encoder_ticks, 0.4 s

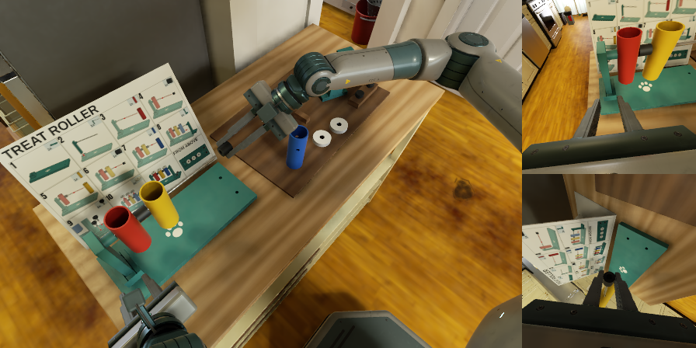R joints 83 38 -84 98 -92 41 136, 723 -28 1041, 37 69 -62, -87 1 -50, 25. L joints 28 39 -16 133 -151 97 36, 627 314 988, 74 -1 -67, -1 -100 0, 40. Torso joints 715. Base. Camera 358 244 1623, 37 -40 -84, -73 -68 0
2995,2485,1094,3164,1005,2514,3596,25,2362,2496,1862,3561,328,3151,2460,40,715,0,0,2048

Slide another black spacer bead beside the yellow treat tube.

2995,2476,1093,3162,996,2513,3606,0,2362,2496,1862,3561,328,3151,2460,40,715,0,0,2048
